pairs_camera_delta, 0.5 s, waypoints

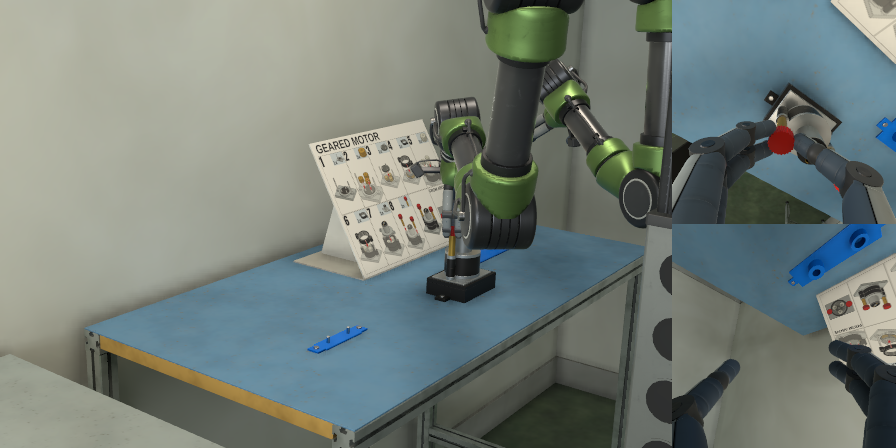R 455 -177 2074, -14 46 88, -97 12 -21, 89, tips 0 -54 145, 12 53 147, -12 53 147. L 226 8 1865, -1 96 27, 14 -27 95, 16, tips 0 16 143, 12 -16 145, -12 -16 145. Base. Camera 646, 1 -96 -27

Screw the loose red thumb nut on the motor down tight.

R: position x=+0 y=+0 z=+0 grip=+1 thumb thumb_x=+0 thumb_y=+0 thumb_z=+0 index index_x=+0 index_y=+0 index_z=+0 middle middle_x=+0 middle_y=+0 middle_z=+0 | L: position x=+1 y=+0 z=-1 rotation rx=-0.8 ry=+53.0 rz=+14.9 grip=-16 thumb thumb_x=+0 thumb_y=-18 thumb_z=-8 index index_x=+0 index_y=+16 index_z=-6 middle middle_x=+0 middle_y=+15 middle_z=-6 | base forward=+0 left=+0 turn_left=+0.0
